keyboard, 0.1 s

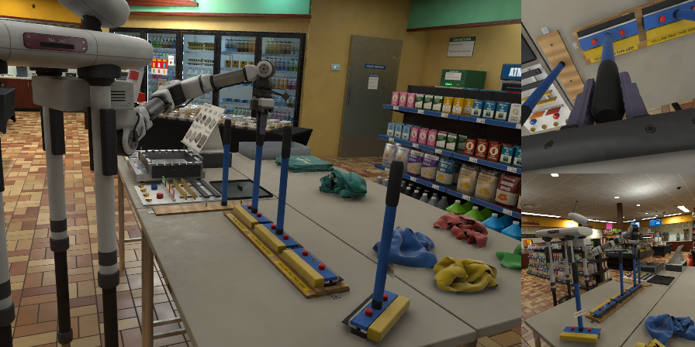R 14 212 1553, -2 100 -1, 34 0 -94, 29. Base. Camera 583, 2 24 97, 100 -6 0

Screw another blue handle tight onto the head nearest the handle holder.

> e13 x7
